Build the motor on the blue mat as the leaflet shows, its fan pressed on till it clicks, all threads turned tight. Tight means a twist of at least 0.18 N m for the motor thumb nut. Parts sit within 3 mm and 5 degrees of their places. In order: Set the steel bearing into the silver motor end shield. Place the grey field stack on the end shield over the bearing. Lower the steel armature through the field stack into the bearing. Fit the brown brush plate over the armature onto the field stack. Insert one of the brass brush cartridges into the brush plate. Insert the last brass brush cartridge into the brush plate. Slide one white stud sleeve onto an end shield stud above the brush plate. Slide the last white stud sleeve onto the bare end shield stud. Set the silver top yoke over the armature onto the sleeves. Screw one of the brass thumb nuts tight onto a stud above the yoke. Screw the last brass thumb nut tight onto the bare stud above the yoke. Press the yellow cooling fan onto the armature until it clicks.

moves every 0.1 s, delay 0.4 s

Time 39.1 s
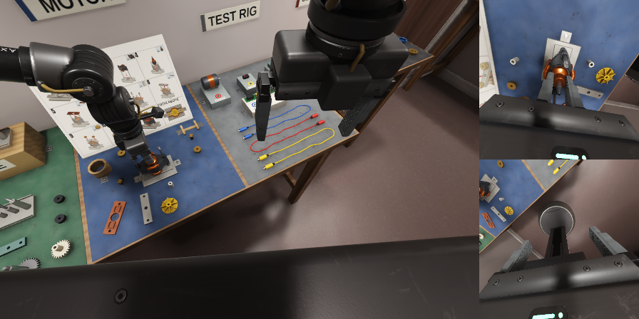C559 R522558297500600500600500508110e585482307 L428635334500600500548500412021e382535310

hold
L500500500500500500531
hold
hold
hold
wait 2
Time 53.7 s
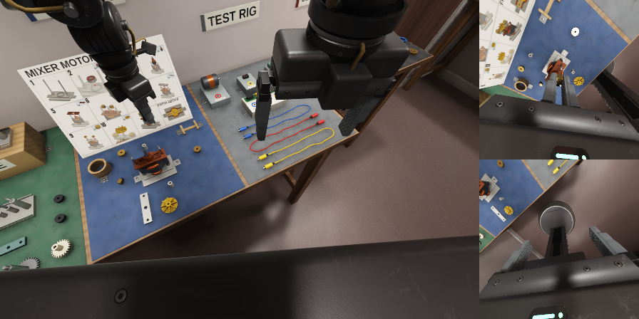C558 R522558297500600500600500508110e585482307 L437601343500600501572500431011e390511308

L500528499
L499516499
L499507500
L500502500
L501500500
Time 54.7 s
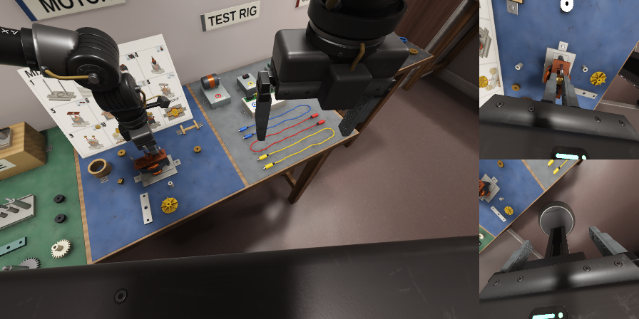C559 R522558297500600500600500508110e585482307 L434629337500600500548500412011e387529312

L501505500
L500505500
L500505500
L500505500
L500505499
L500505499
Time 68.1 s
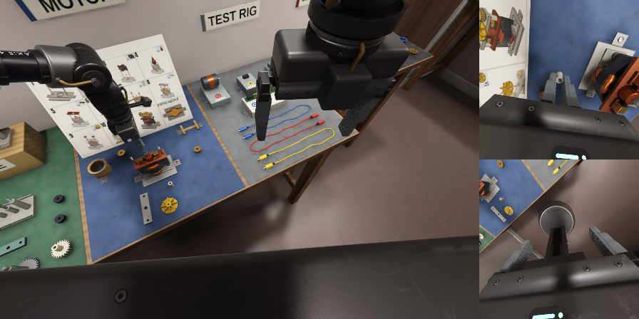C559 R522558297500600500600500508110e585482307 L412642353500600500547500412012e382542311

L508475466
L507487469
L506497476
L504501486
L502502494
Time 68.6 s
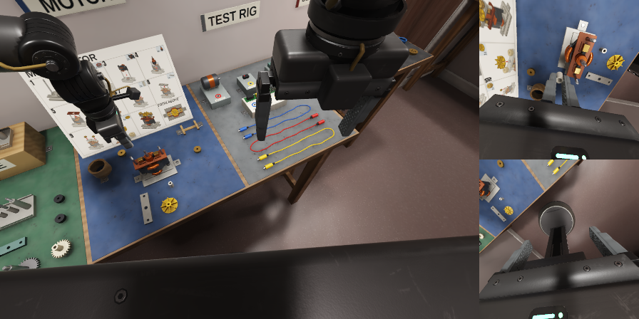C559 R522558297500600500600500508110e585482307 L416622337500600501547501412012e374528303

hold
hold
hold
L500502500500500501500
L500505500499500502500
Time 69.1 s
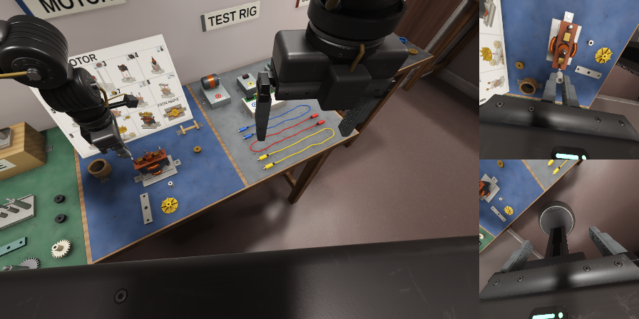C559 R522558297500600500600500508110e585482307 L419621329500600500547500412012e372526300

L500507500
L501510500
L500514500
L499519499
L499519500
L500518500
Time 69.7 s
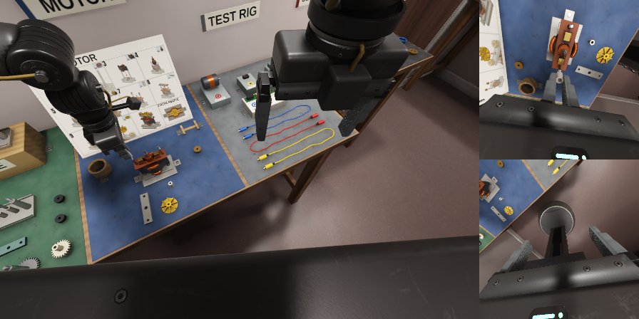C559 R522558297500600500600500508110e585482307 L418623329498600499547500412012e373526301

L500513500
L500509499
L500504500
hold
hold
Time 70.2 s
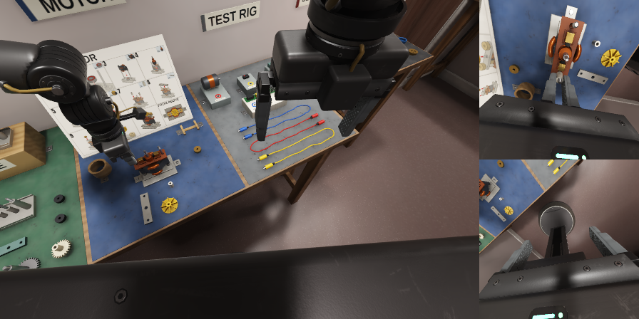C559 R522558297500600500600500508110e585482307 L418631329498600499547500412012e374532303

L500500500500500501516
hold
L500500500500500500500
hold
L500498499
L500490499500502500500
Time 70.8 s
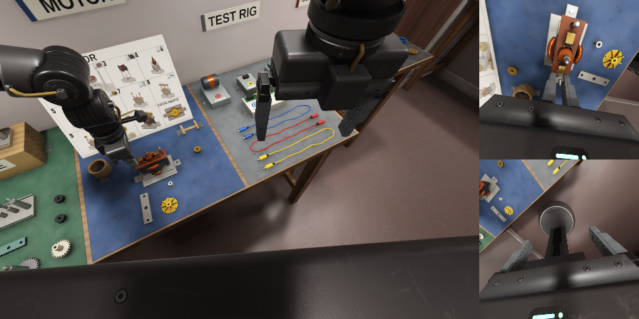C559 R522558297500600500600500508110e585482307 L418633329498600499547500412012e374534304

L501479500500505500500e500484496
L503466499500510500500e501473493
L508459497500515500500
L522467492500518499500
L535483487500520499500
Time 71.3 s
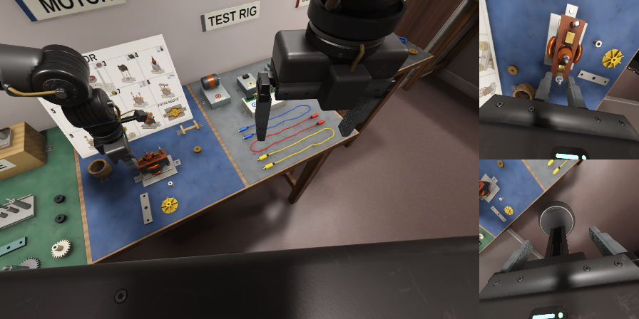C559 R522558297500600500600500508110e585482307 L418632329498600499547500412028e374533303

L538509485499520499500
L534530487499520500500
L528544490500520499500
L523548492500520499500e522533523
L519545492500518499500e521532519
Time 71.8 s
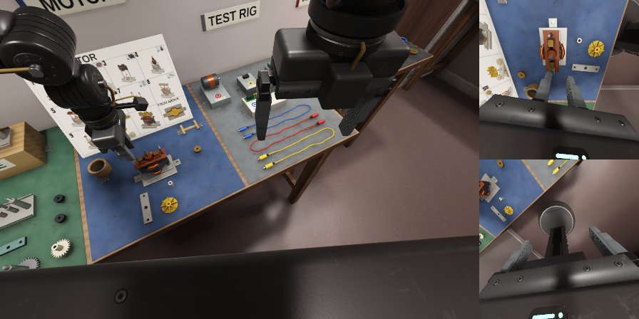C559 R522557297500600500600500508110e586482307 L426617326499600500523500403028e377521303

L516538493501515499500
L512529494501509499500
L509519497500504499500
L504510499500502500500
hold
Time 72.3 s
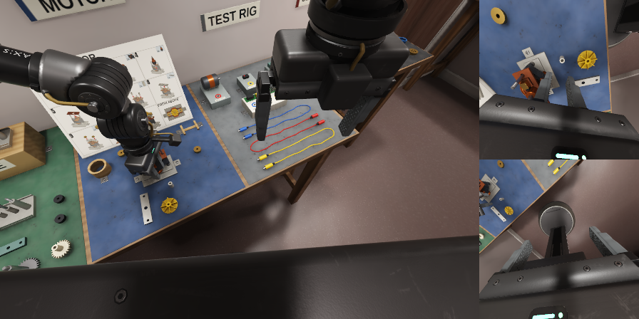C559 R522558297500600500600500508110e585482307 L440636321499600499489499401028e389535315

L500500499500500500500
hold
hold
L500508500
L499517501
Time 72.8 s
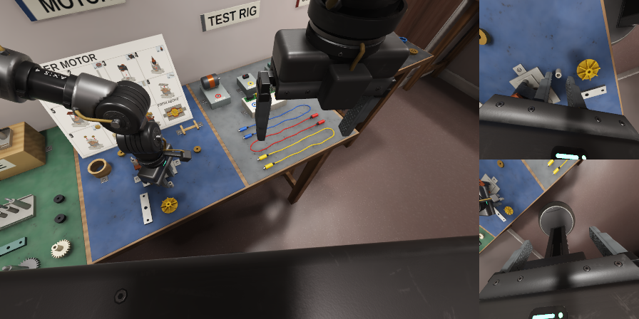C559 R522558297500600500600500508110e585482307 L444645319500600500479500402028e393542318

L499521501
L499518501
L500510500
hold
L500500500
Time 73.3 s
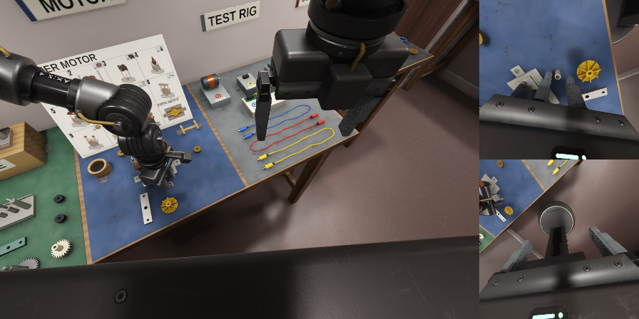C559 R522558297500600500600500508110e585482307 L443648320500600500480500402028e393545318

hold
hold
L500500500500500500481
hold
hold
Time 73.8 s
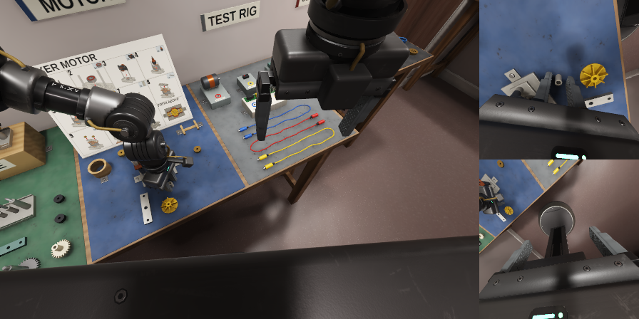C559 R522558297500600500600500508110e585482307 L443653320500600500480500402028e393549318

hold
hold
hold
L500494501500500500497
L500484502500500500497
L499473504500498500497
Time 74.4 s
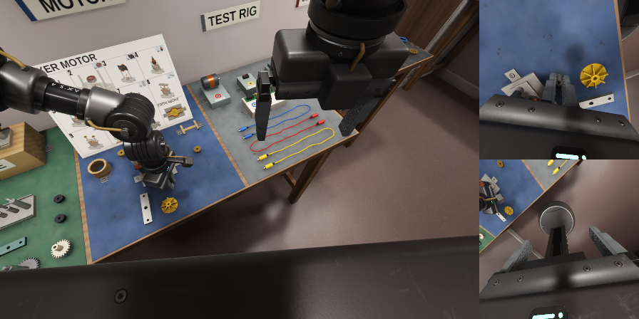C559 R522558297500600500600500508110e585482307 L443653320500600500480500402012e393549318

L498466506500493500505e496471496
L498467508500487500500e495471495
L498472508500483500500e495477495
L498477507500480500500e498483496
L498479507500479500500
L498479507500479500500
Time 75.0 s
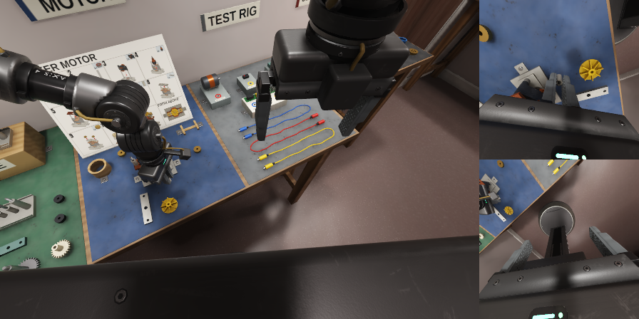C559 R522558297500600500600500508110e585482307 L443644321500600500483500401012e392542317

L498479507500479500500
L498480508499479500500
L497480509499479500500
L496481516500483500500
L493483525500489501500
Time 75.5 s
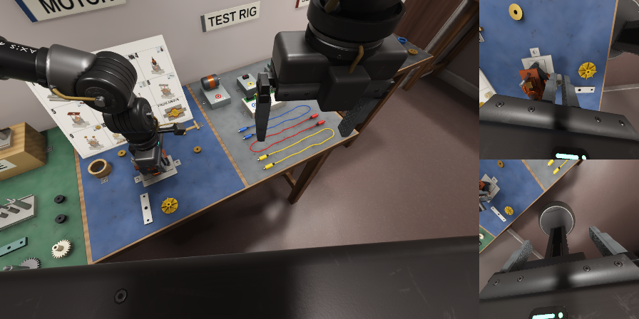C559 R522558297500600500600500508110e585482307 L442633325500600500513500401012e390532315

L492488529500495501500
L493495526
L496500517
hold
hold
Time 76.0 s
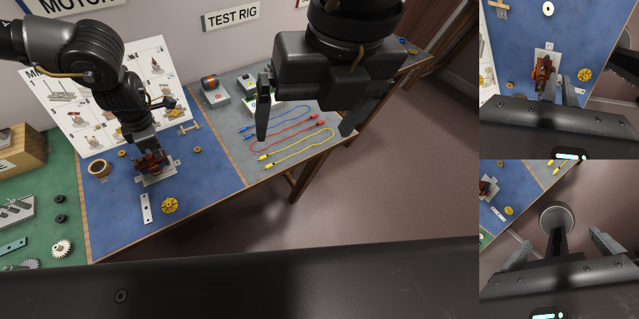C559 R522558297500600500600500508110e585482307 L440622332500600499546499411012e389527313

L500500499
hold
L500501500
L500502500501500499500
L499504500502500498500
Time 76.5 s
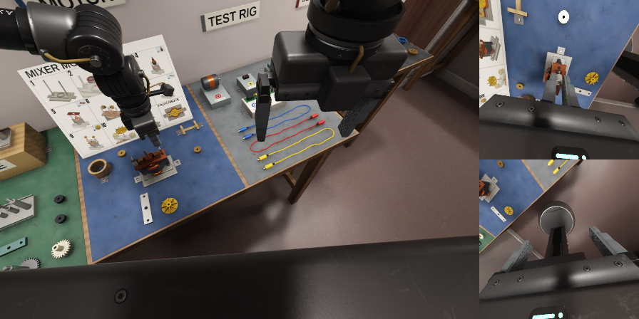C559 R522558297500600500600500508110e585482307 L438621339500600499547500412012e390526313

L499507500
L500509500501500498500
L501514500e499507501
L501519500
L501520500
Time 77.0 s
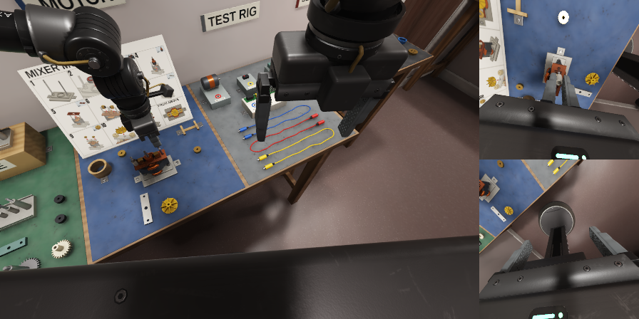C559 R522558297500600500600500508110e585482307 L438621339500600500547500412012e388527313

L501517500
L500513500
L500509500
L500505500
hold
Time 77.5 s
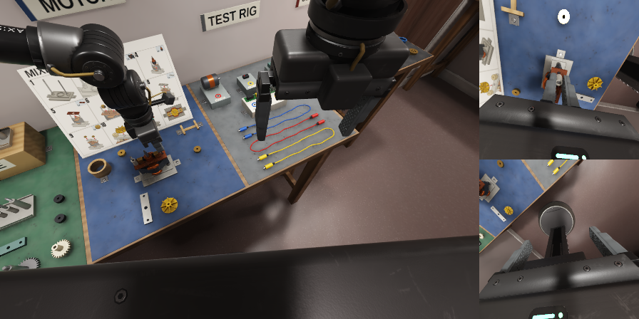C559 R522558297500600500600500508110e585482307 L438629339502600501547500412012e388531313

hold
L500500500500500500528
hold
hold
hold
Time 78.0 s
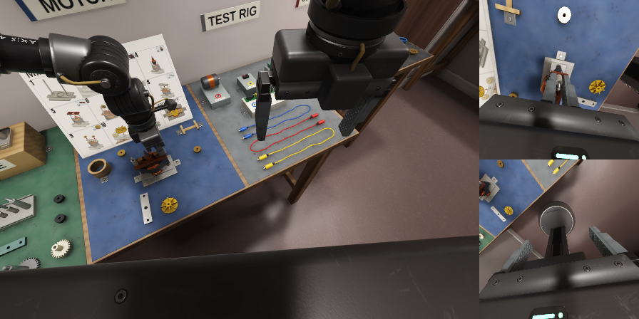C559 R522558297500600500600500508110e585482307 L438633339502600502547500412012e388534314

hold
hold
L500499500500499500500
L500491499500497500500
L500481497500492500500
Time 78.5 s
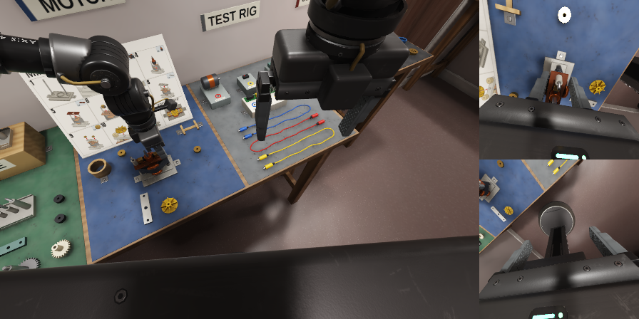C559 R522558297500600500600500508110e585482307 L438633339502600502547500412040e388534314

L498471492499483500500
L496467485499474500500
L492475474499468500500
L490490465499465500500e481492486
L488510462499464500500
L489524464499464500500
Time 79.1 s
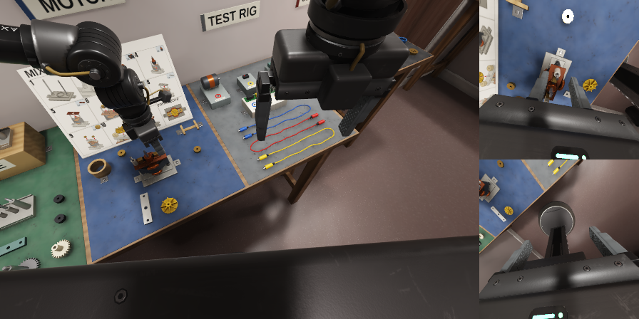C559 R522558297500600500600500508110e585482307 L438626338502600501557500418040e387530313

L490533465499464500500
L491535467499464500500
L491534467499465501500
L491533468498466501500e495525500
L492529471499469500500e496522499
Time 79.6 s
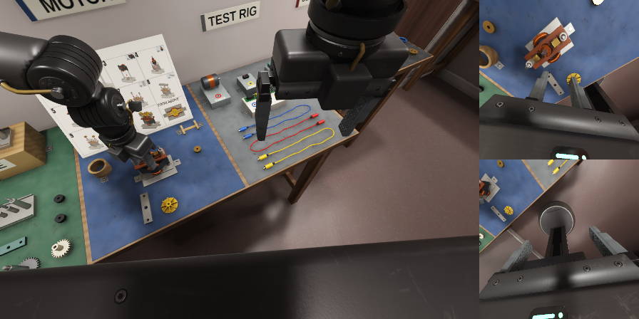C559 R522558297500600500600500508110e585482307 L433626321502600502595499470040e379530307

L493526474499473500500
L494519481500483500500
L496514487500492500500
L498507493500497500500
hold
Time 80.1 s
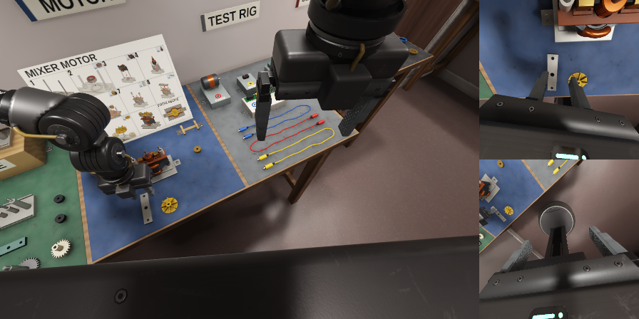C559 R522558297500600500600500508110e585482307 L429641306500600500597500523040e375543307

hold
hold
L499508501
L499517501
L499521501
L500517501
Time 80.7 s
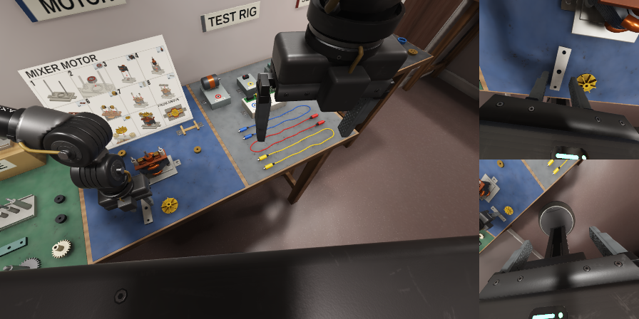C559 R522558297500600500600500508110e585482307 L427648300500600500592500539040e374550306

L500510501
hold
hold
hold
hold
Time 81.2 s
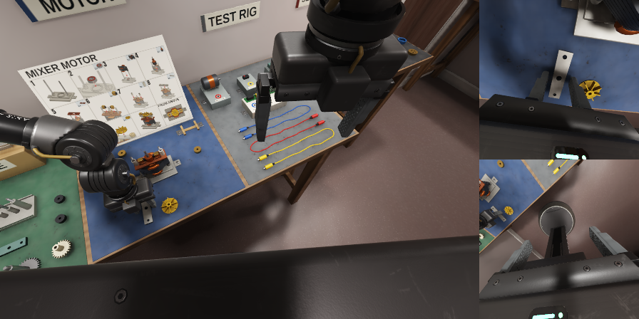C559 R522558297500600500600500508110e585482307 L427655301500600500592500539040e374556305

L500500500500500500479
hold
hold
hold
hold
hold
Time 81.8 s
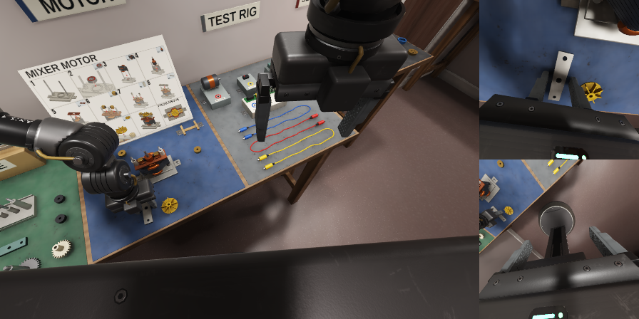C559 R522558297500600500600500508110e585482307 L427656301500600500592500539036e374556305

L500495500500503500494
L500487500500507500500
L500478502500514500500
L501471504500523500500
L501467509500530501500
L501465515500534501500e501467500
L501466522499534500500e502467498
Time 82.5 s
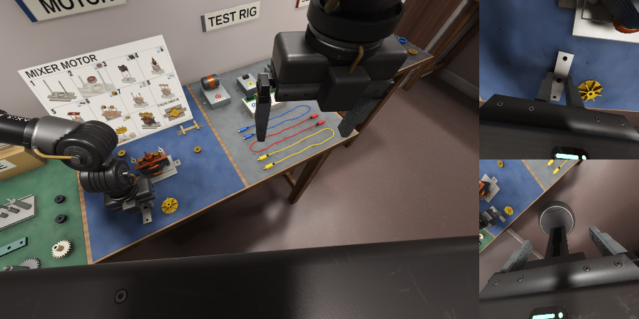C559 R522558297500600500600500508110e585482307 L427654301500600500594500534024e373555305

L501469526499534500500
L502472528500534500500
L502474529500534500500
L502475530500535500500
L502477533500535500500
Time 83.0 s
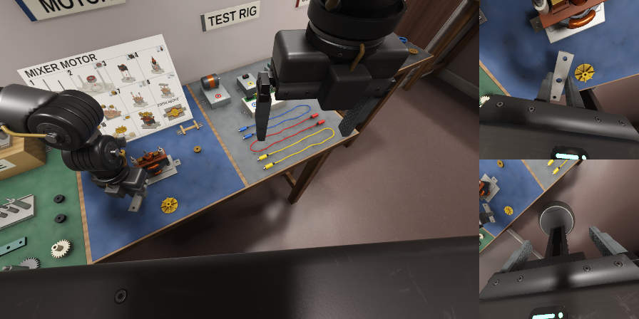C559 R522558297500600500600500508110e585482307 L427637306500600500599500485024e373540305

L502483533500533500500e509485504
L502490531500529500500e509488505
L502496527500522500500
L501501522501513500500
L501502514501506500500
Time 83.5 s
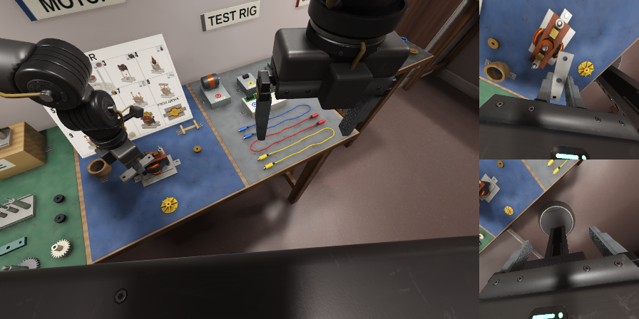C559 R522558297500600500600500508110e585482307 L428624321500600499573500432024e375530304

L500502506
hold
hold
hold
L500501500
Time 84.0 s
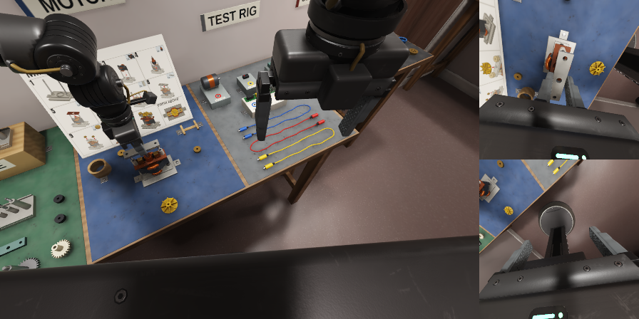C559 R522558297500600500600500508110e585482307 L428622334500600500548500412024e380528307

L500503500
L500504499
L500505499
L500505499
L500505500
L501505500
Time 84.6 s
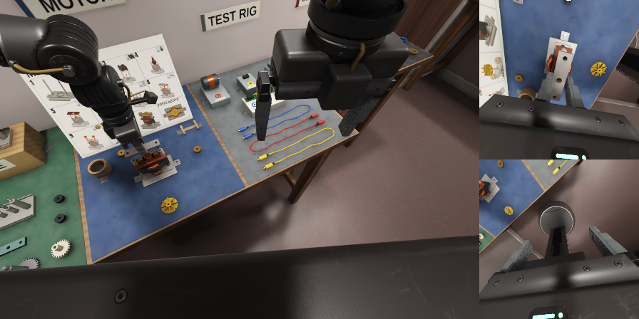C559 R522558297500600500600500508110e585482307 L428623334500600500548500412024e380528308

L501505500
L500505500
L500505500
L500505500
L500505500
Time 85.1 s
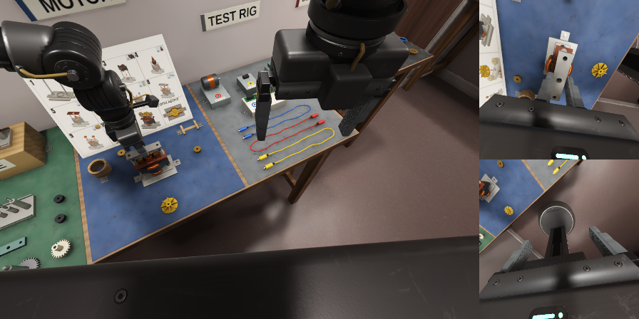C559 R522558297500600500600500508110e585482307 L428625334500600500548500412024e380530308

L500505500
L500505500
L500504500
hold
hold
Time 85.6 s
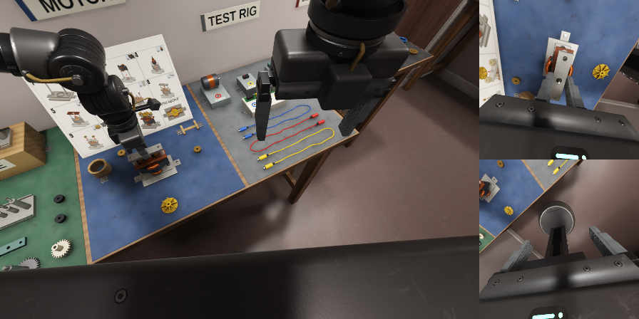C559 R522558297500600500600500508110e585482307 L428628334500600500548500412024e380532309

L500500499499499500518
hold
L500500500500500500500
hold
L501498500
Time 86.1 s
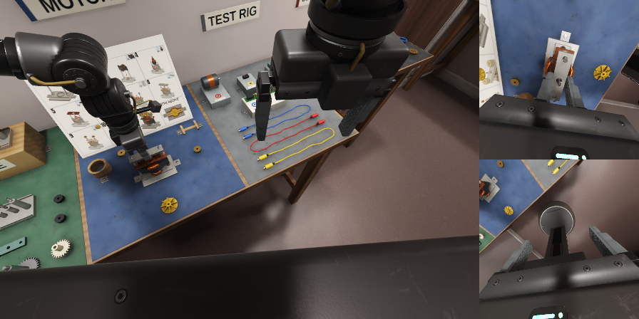C559 R522558297500600500600500508110e585482307 L428630334500600500548500412024e380533309

L502490501
L505480503500498500500
L514473509500490500500
L523473514500479500500
L528480517500467500500
L529490518500458500500e528493514
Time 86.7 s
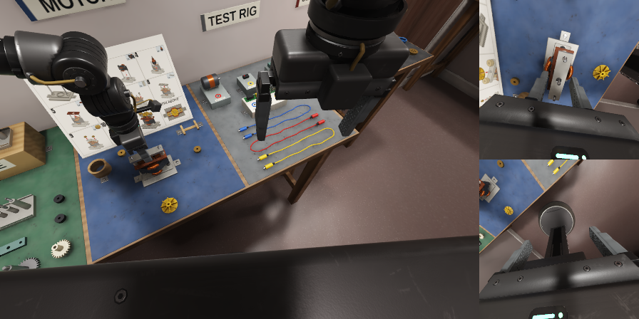C559 R522558297500600500600500508110e585482307 L429629334500600500548500412042e381533309

L528499518500453500500e532494515
L527506517500452500500e531499515
L524513515500453500500
L521520513500452500500
L518525512500452500500
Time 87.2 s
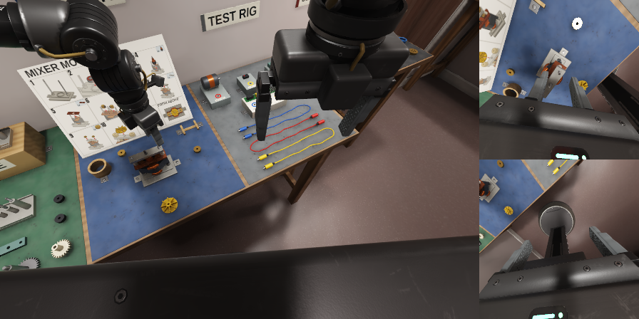C559 R522558297500600500600500508110e585482307 L439618341500600500580500439042e389527313

L515528510501453500500
L514529509501452500500
L513530508500455500500
L515533509500467500500e518526508
L515535510500481500500
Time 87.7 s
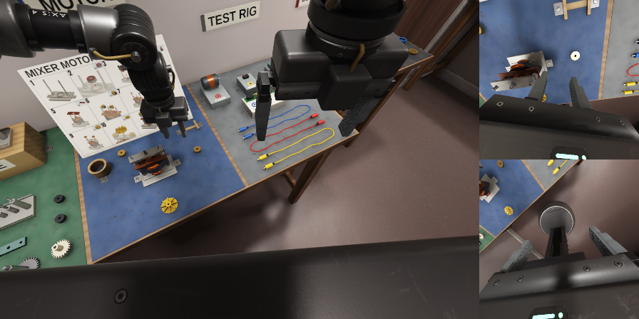C559 R522558297500600500600500508110e585482307 L450625349500600499598500518042e402533321

L513530509501492501500
L509521505
L505510503501500500500
hold
hold
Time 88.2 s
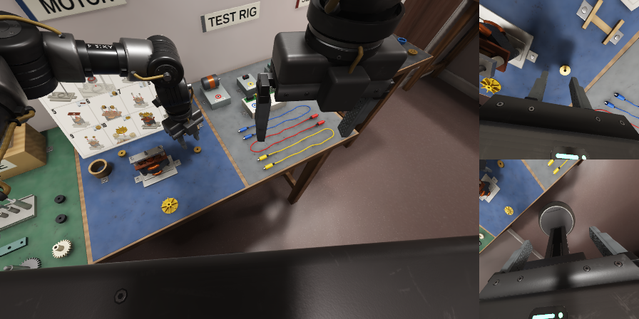C559 R522559297500600500600500508110e585482308 L458642354500600499568500573042e411548325

hold
hold
L500508500
L499517500
L499521499
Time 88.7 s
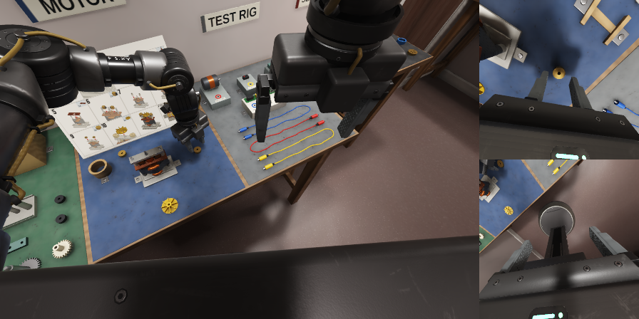C559 R522559297500600500600500508110e585482308 L460648355500600500566500575042e415552326

L499517500
L500510500
L500504500
hold
hold
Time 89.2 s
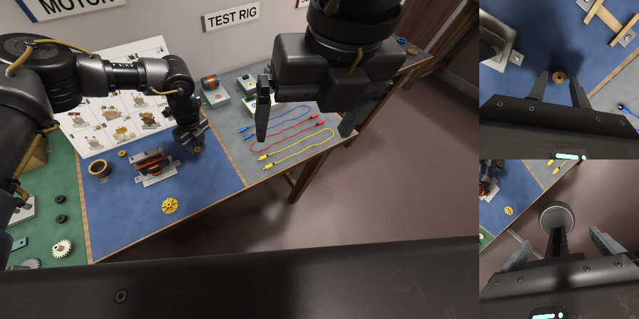C559 R522559297500600500600500508110e585482308 L460653355500600500566500575042e415556326

hold
L500500500500500500479
hold
hold
hold
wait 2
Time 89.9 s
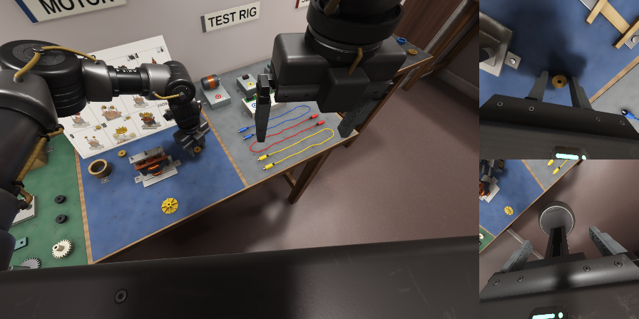C559 R522559297500600500600500508110e585482308 L460656355500600500566500575042e415558325

L499495500500496500495
L498488499500489500500
L496480497500478500500
L493474494500467500500e486487498
L489471492500459500500e483479498
L486471491499455500500e484471496
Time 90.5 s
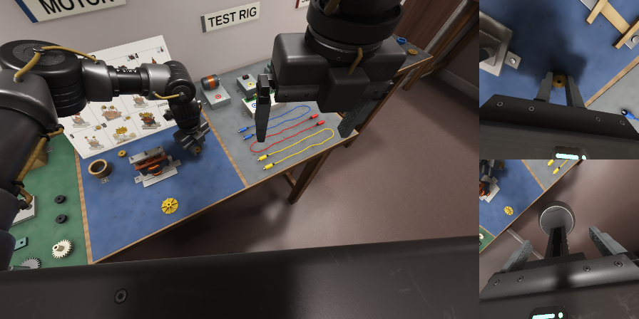C559 R522559297500600500600500508110e585482308 L460655355500600500565500576025e415557325

L485472490499453500500e484470495
L485472489499453500500e481471493
L484472488500452500500e482474492
L483473488500452500500e482476491
L483473489500452500500e481479490
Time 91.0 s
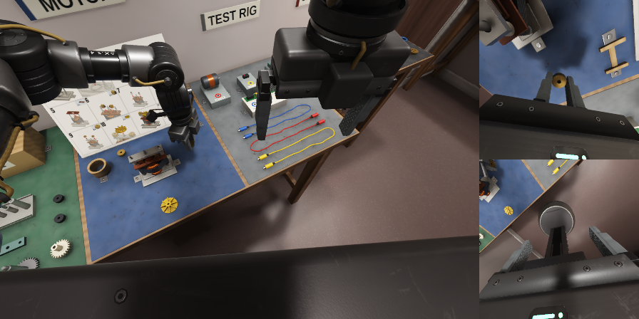C559 R522557297500600500600500508110e586482307 L456642352500600500513500599025e408547324

L482475487499452500500e480477488
L481479486499455500500e479480487
L480485486499460500500e480489488
L481493487500468500500e480497489
L484499489500480500500
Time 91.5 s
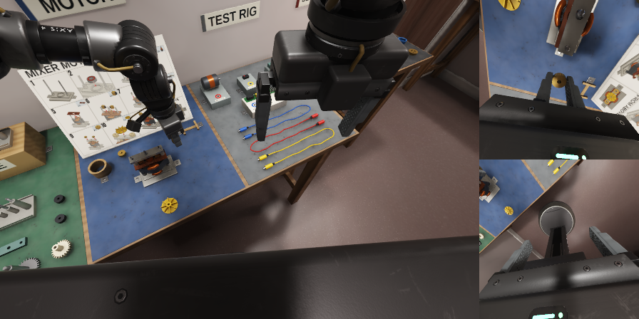C559 R522558297500600500600500508110e585482307 L448629346500600500437500577025e399536320

L488502492500491500500
hold
L499500499500499500500
hold
hold
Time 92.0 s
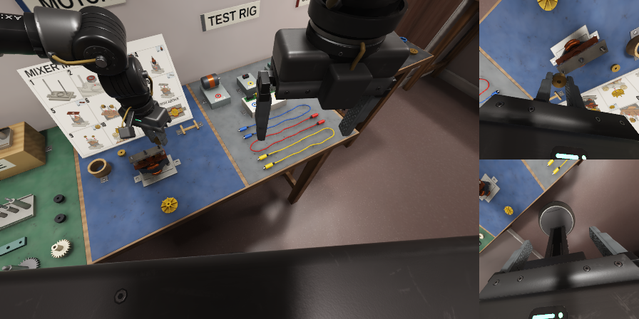C559 R522558297500600500600500508110e585482307 L439622340500600500404500526025e389530314

hold
L500502499
L500504499
L500505500
L500505500
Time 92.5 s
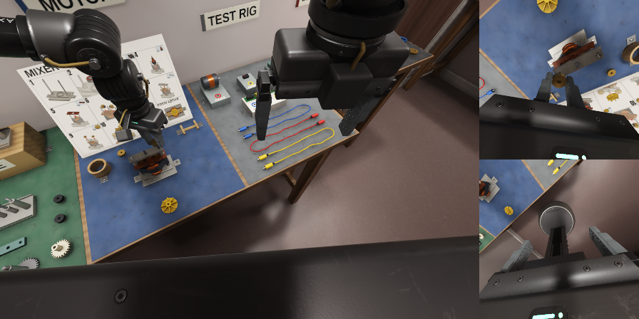C559 R522558297500600500600500508110e585482307 L437622339500600500403500523025e387531313

L500505500
L500505500
L500505500
L500504499
L500503499
